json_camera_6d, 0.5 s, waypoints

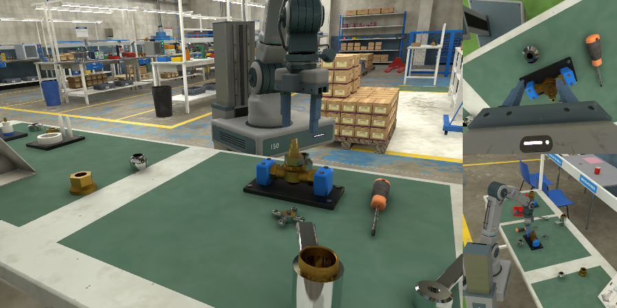R 152 -67 757, 3 95 32, 66 22 -72, 66. Base. Camera 325, -4 -95 -32
{"arm": {"position": [0.152, -0.067, 0.757], "rotation": [0.754, -0.234, 0.613, 0.655, 0.220, -0.723], "gripper": 0.066}, "base": [0.000, 0.000, 0.000]}

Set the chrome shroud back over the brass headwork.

{"arm": {"position": [0.168, -0.046, 0.801], "rotation": [-0.157, -0.314, 0.936, 0.987, -0.087, 0.137], "gripper": 0.066}, "base": [0.000, 0.000, 0.000]}
